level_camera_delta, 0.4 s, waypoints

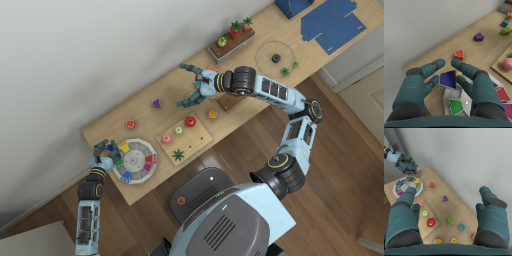R -15 864 316, -80 58 14, 6 -14 99, 112, tips 19 -66 131, 19 66 131, -19 66 131, -19 -66 131. L -329 1089 137, 9 59 80, 99 0 -11, 9, tips 19 13 131, 19 -13 131, -19 -24 131, -19 23 131. Base. Camera 1213, 1 98 19, 100 -1 0

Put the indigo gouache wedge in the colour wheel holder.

R500500500500500500500 L530500450500560499501i500500500m500504499r500497499 B500501500
